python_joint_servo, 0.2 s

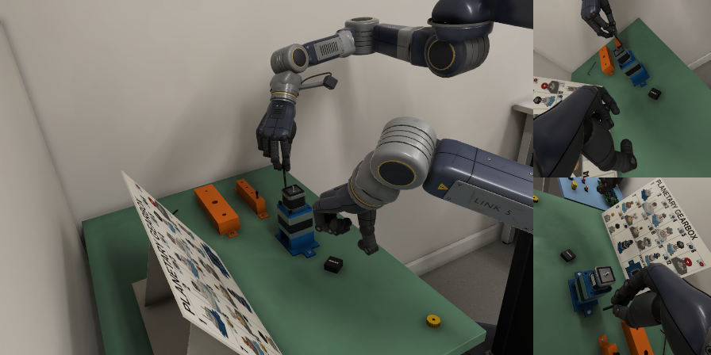R joints 81 90 -90 98 108 -56 -34, 467 -315 172, 3 -1 -100, 71 71 2, 0, tips 15 40 124, 24 52 126, 6 55 125, -10 41 64, -22 40 57. L joints 23 72 -66 78 88 -78 -36, 511 1 171, 0 0 -100, -10 100 0, 27, tips 16 -18 107, 16 -76 108, 6 -44 74, -10 -40 66, -22 -39 60. Torso joints 559. Base. Camera 845 470 607, -34 -81 -47, -90 43 -9
right.servo_j([1.417, 1.564, -1.566, 1.714, 1.890, -0.986, -0.597])
right.gripper.move(0.000)
right.move_thumb(0.015, 0.040, 0.124)
right.move_index(0.024, 0.052, 0.126)
right.move_middle(0.006, 0.055, 0.125)
right.move_ring(-0.010, 0.041, 0.064)
right.move_little(-0.022, 0.040, 0.057)
left.servo_j([0.397, 1.252, -1.148, 1.357, 1.531, -1.365, -0.626])
left.gripper.move(0.027)
left.move_thumb(0.016, -0.018, 0.107)
left.move_index(0.016, -0.076, 0.108)
left.move_middle(0.006, -0.044, 0.074)
left.move_ring(-0.010, -0.040, 0.066)
left.move_little(-0.022, -0.039, 0.060)
torso.move(0.559)
base.move(0.000, 0.000, 0.000)

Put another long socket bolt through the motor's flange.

right.servo_j([1.404, 1.576, -1.577, 1.809, 1.832, -0.936, -0.478])
right.move_thumb(0.015, 0.044, 0.123)
right.move_index(0.024, 0.051, 0.126)
right.move_middle(0.006, 0.054, 0.125)
right.move_little(-0.021, 0.040, 0.057)
left.move_little(-0.021, -0.039, 0.060)
